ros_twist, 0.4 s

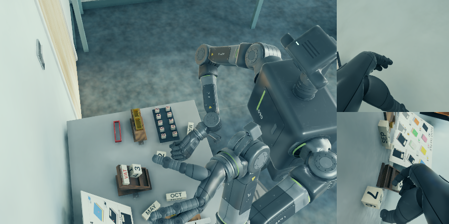R 359 -120 68, 78 -27 -56, 39 92 10, 38, tips 15 11 124, 15 83 126, 7 44 74, -10 40 66, -22 39 59. L 507 282 752, 96 -24 11, -23 -97 -8, 96, tips 15 12 123, 21 -106 124, 4 -106 125, -13 -107 122, -28 -104 102. Base. Camera 562 520 1354, -16 -54 -82, -97 23 3

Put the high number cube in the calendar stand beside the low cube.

right_twist: {linear: {x: 0.012, y: -0.012, z: 0.011}, angular: {x: 0.52, y: 0.33, z: -0.31}}
right_gripper: {position: 0.038}
right_thumb: {thumb_x: 0.000, thumb_y: 0.000, thumb_z: 0.000}
right_index: {index_x: 0.000, index_y: 0.000, index_z: 0.000}
right_middle: {middle_x: 0.000, middle_y: 0.000, middle_z: 0.003}
right_ring: {ring_x: 0.000, ring_y: 0.000, ring_z: 0.000}
right_little: {little_x: 0.000, little_y: 0.000, little_z: 0.000}
left_twist: {linear: {x: 0.001, y: 0.000, z: 0.000}, angular: {x: 0.00, y: 0.00, z: 0.00}}
left_gripper: {position: 0.096}
left_thumb: {thumb_x: 0.000, thumb_y: 0.000, thumb_z: 0.000}
left_index: {index_x: 0.000, index_y: 0.000, index_z: 0.000}
left_middle: {middle_x: 0.000, middle_y: 0.000, middle_z: 0.000}
left_ring: {ring_x: 0.000, ring_y: 0.000, ring_z: 0.000}
left_little: {little_x: 0.000, little_y: 0.000, little_z: 0.000}
cmd_vel: {linear: {x: 0.000, y: 0.000}, angular: {z: 0.000}}
